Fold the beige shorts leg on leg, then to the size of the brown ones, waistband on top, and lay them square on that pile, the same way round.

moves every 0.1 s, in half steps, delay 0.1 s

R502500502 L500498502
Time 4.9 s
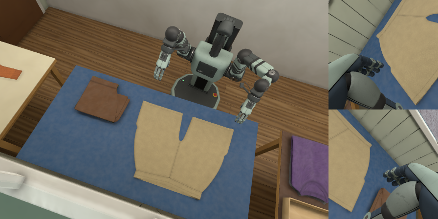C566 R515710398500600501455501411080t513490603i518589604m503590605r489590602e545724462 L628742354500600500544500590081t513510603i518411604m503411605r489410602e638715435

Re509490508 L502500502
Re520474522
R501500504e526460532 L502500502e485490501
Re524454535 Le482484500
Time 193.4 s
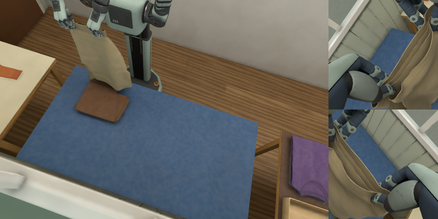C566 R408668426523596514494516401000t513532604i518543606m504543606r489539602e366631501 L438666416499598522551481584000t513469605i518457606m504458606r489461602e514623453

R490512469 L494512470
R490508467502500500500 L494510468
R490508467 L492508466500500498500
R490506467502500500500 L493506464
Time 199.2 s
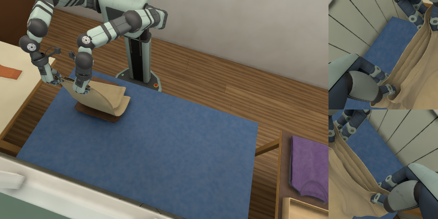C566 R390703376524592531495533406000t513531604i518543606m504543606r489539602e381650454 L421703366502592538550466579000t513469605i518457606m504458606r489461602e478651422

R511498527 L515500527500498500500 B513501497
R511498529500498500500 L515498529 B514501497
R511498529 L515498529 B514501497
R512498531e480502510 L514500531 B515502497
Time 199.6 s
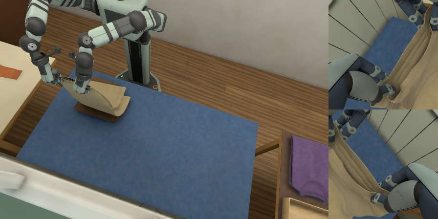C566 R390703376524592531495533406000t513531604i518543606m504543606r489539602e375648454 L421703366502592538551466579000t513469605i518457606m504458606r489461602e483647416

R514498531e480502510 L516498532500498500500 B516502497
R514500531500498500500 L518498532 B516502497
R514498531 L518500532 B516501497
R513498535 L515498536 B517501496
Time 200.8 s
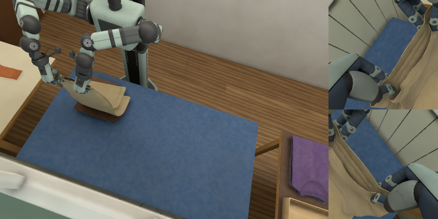C566 R391703376524592531495533406000t513531604i518543606m504543606r489539602e357645448 L421703366501592538551466579000t513469605i518457606m504458606r489461602e496641395

R513498529 L517500530 B516501497
R513498527 L515500527502498498500 B515501497
R509500526 L513500527 B514502497
R509500528500498500500 L513498527 B513502498
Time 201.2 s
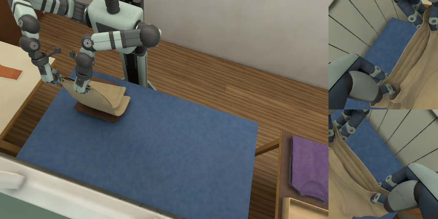C566 R391703376524592531495533406000t513531604i518543606m504543606r489539602e352644446 L421703366502592538551466579000t513469605i518457606m504458606r489461602e497640389

R511498527 L513498525 B512501498
R510498524 L514498523500498500500 B511501498
R508498522 L512498523 B510501498
R506498520 L511500518 B510501498
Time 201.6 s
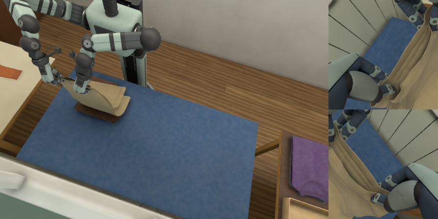C566 R391703376524592531495533406000t513531604i518543606m504543606r489539602e349644445 L421703366502592539551466579000t513469605i518457606m504458606r489461602e498639385

R505498517502498500500 L509500516 B508500498
R504500513 L508500514 B507500498
R504500513 L508500514 B506500499
R504498513 L508498512 B505501499
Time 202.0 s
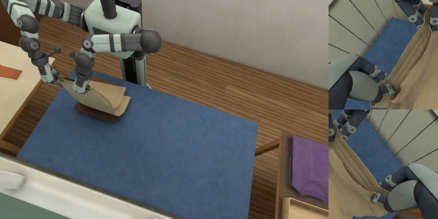C566 R390703376524592531495533406000t513531604i518543606m504543606r489539602e347644443 L421703366502592539551466579000t513469605i518457606m504458606r489461602e499638381

R502498509 L507498507 B503501499
hold
R501498504
hold
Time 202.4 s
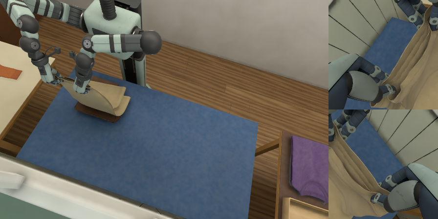C566 R391703376524592531495533406000t513531604i518543606m504543606r489539602e346644443 L421703366502592539551466579000t513469605i518457606m504458606r489461602e499638380

hold
hold
hold
R502498502500500500500 L502500502500500500500
R502498502
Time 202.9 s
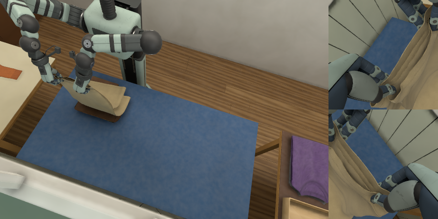C566 R391703376524592531495533406000t513531604i518543606m504543606r489539602e346644443 L421703366502592539551466579000t513469605i518457606m504458606r489461602e499638380

L502498502
hold
hold
hold
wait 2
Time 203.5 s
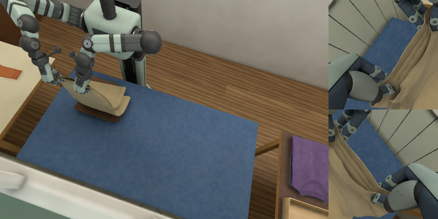C566 R391703376524592531495533406000t513531604i518543606m504543606r489539602e346644443 L421703366502592539551466579000t513469605i518457606m504458606r489461602e499638380

hold
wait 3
R497510493502500498500 L499508494502500498500
R495520483506500499500 L495520483506500499500
R490526476509500498500 L493528474509500498500
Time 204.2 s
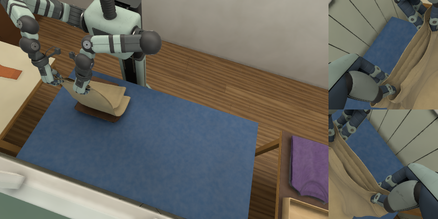C566 R390705375525591532495534406000t513531604i518543606m504543606r489539602e346644442 L421704365502592540551465579000t513469605i518457606m504458606r489461602e498638380

R491530472509500498500 L494532470509500498500
R490534469511500498500 L491534472511498498500
R490534469511500498500 L492536470511498498500
R490536469511500496500 L490538467511500496500
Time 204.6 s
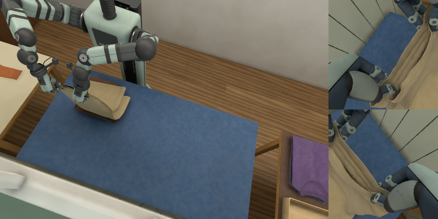C566 R388711369527588539496541409000t513531604i518543606m504543606r489539602e349647435 L418711359503589546550458576000t513469605i518458606m504458606r489461602e494642376

R488540467511500496500 L490540466511500496500
R487540465511498498500 L488542465511500498500
R489542463511498498500 L488542465511500498500
R490542466511500498500 L491542464511500498500
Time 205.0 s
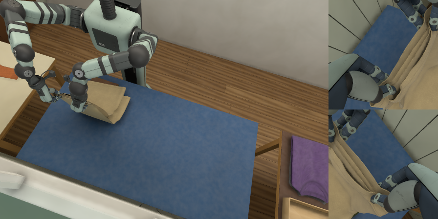C566 R385720361528584546497548413000t513531604i518543606m504543606r489539602e353651426 L416720351506584554549451572000t513469605i518458606m504458606r489461602e487648372

R490540467511500498500 L490542466511500498500
R490538467509500498500 L490540467509500498500
R490536469509500498500 L492538470509500498500
R491534472509500498500 L491534472509500498500
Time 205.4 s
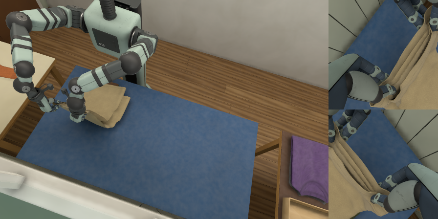C566 R383729354530580552498555417000t513531604i518543606m504543606r489539602e359657417 L413728344507580560548445568000t513470605i518458605m504458606r489461602e479655369

R493532474506500499500 L493532474506498499500
R492528478506500499500 L494528478504498499500
R495524483504500499500 L495524483504500499500
R498514491 L498514491
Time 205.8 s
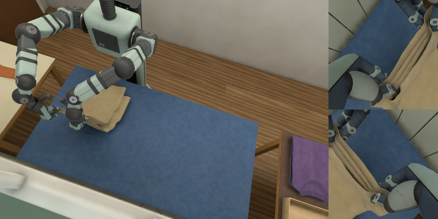C566 R381735348531576556499560420000t513531604i518543606m504543606r489539602e367664409 L411735338508577564546441566000t513470605i518458605m504458606r489461602e472662367

Ri496473485
R501498506500500500500 L501498504500500500500
hold
R501498504m500486492
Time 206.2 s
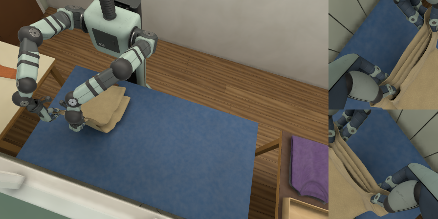C566 R380736347531576557499560420000t513531604i518543606m504543606r489539602e368666407 L411736337508576564547440565000t513470605i518458605m504458606r489461602e469664367

hold
hold
Rt506540475
R499500504 L502500502
R498510498498500502500 L501510496498500502500
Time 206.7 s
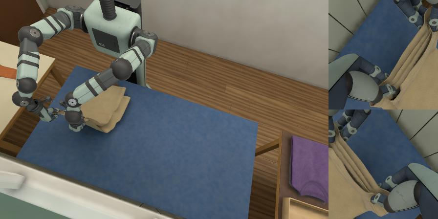C566 R380737347531576557499560420000t513531604i518543606m504543606r489539602e369666407 L411736337508576564547440565000t513470605i518458605m504458606r489461602e469664367

R496522489493500503500 L498522487494500501500
R495530483491500502500m501486492 L496530481491500502500
R492532480489500502500 L494534478489500504500
R492538478489500504500 L494538478489500504500
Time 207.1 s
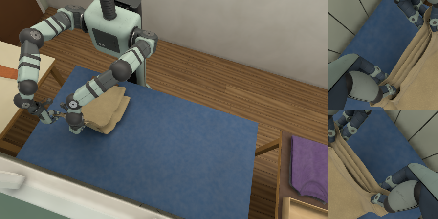C566 R380741344530579554499557418000t512531604i518542606m503543606r489539602e368669406 L410741334507579561547443567000t513470605i518458605m504458606r489461602e468667367

R492540476487502504500 L494540476487500504500
R494542476487502504500 L494542476487500504500
R492544476485500503500 L493544474487498506500
R491546474485500505500 L491546474485498505500
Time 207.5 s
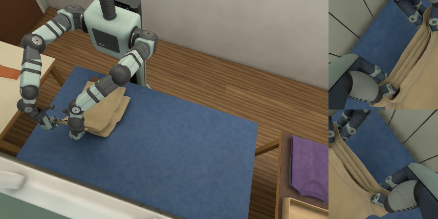C566 R378748339529583548497551414000t512531604i518543606m503543606r489539602e368675404 L408749329506583555549449571000t513470605i518458606m504458606r489461602e467672365

R491550474485500505500 L493550472485500505500
R493550474483500505500 L493550474483500505500
R493548474480500506500 L493548472480500506500
R493546474480500506500 L493548474480500506500
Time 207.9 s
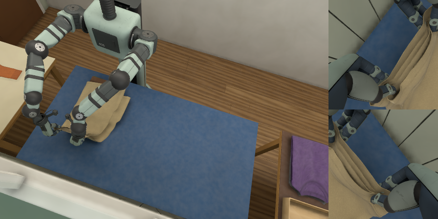C566 R375761331525589538495540408000t512531604i518543606m503543606r489539602e368683403 L406761322502589545550460577000t513469605i518458606m504458606r489461602e466680364

R492546476481500504500 L492546476480500506500
R494546478481500504500 L494544478480500506500
R494544480480500506500 L494544478482500507500
R495540483482500507500 L496540481482498507500
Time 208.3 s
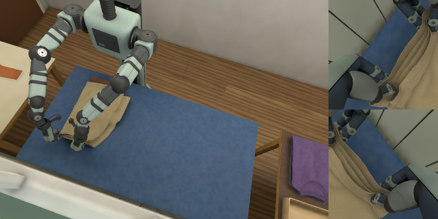C566 R373771325521595525494527404000t512531604i518543606m503543606r489539602e367691403 L404771315498595532552474581000t513469605i518457606m504458606r489461602e465687363

R495538485483500505500 L497538485483498505500
R496534487483500505500 L498534487485500505500
R496528491485502503500 L496528489487500504500
R498516498 L499516494491500502500
